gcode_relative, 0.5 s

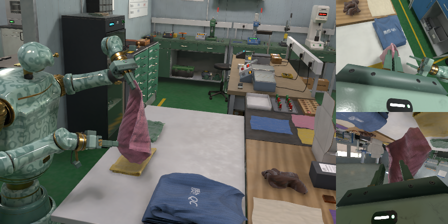R 533 -121 1028, 68 68 -28, -73 55 -41, 40. L 572 30 1231, 60 -36 -71, -50 -86 1, 3. Base. Camera 974 -1239 1599, -18 92 -34, 98 21 5

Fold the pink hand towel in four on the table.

T2 G91 G1 X0.0 Y0.0 Z0.0 A0.0 B0.0 C0.0 S0.0
